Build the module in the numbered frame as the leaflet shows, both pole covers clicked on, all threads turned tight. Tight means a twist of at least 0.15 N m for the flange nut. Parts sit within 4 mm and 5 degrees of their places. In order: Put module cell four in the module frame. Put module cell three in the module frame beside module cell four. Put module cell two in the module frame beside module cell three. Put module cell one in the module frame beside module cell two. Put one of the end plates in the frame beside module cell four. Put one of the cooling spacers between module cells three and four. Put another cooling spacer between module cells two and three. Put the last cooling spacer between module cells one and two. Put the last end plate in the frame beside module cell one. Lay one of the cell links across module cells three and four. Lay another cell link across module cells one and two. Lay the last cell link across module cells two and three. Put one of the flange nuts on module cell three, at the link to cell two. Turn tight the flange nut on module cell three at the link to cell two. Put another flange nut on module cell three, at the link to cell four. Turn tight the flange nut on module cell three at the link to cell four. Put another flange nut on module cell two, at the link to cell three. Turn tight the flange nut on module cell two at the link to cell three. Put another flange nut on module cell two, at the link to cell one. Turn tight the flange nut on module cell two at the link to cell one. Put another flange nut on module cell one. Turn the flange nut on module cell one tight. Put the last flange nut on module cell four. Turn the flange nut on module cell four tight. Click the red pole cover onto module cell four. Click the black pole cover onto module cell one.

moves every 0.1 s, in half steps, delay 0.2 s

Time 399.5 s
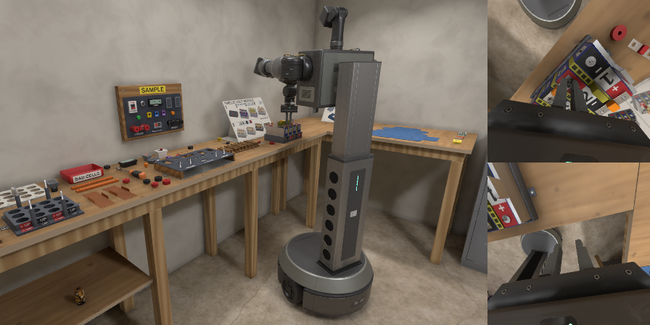C518 R629579780500600500565500576027e684485773 L575593744500600500402500520009e529501712

L500500500500626500500
L500500500500628500500e513468501
L501500498500626500500
L501500498500628500500
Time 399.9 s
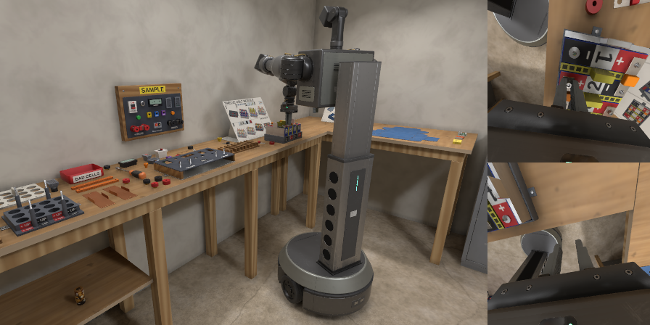C518 R629579780500600500565500576027e684485773 L575593744500600500452500588009e531495713

L501500498500626500500e523464501
L501500498500626500500e517474500
L501500498500628500500e511484500
L501500498500628500500e502502501
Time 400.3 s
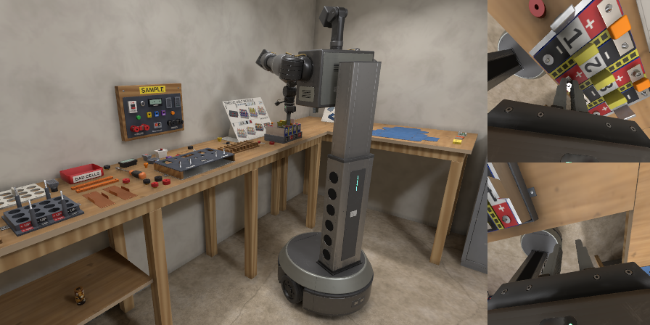C518 R629579780500600500565500576027e684485773 L575593744500600500522500597009e535488713

L501500496498628499500e502500501
L500500496500628500500e502502501
L500500496500626500500e500502500
L500500496500626500500e500502500
